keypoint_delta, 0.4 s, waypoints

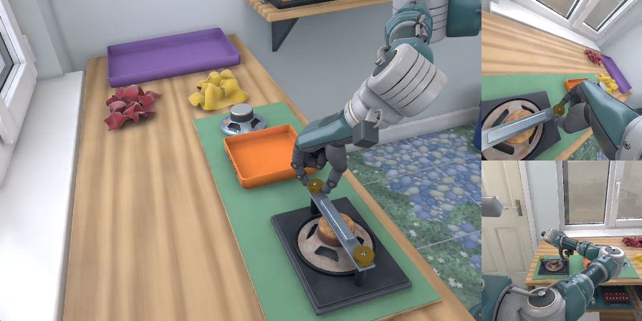R 95 431 507, 0 100 0, -86 0 50, 9, tips 17 32 124, 15 68 125, 6 44 69, -10 40 62, -21 40 56. Camera 521, -5 59 80, 100 8 0

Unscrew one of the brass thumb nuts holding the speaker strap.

R499500500494499511505499491t500528488i505472489m500500495r500501496l500501497
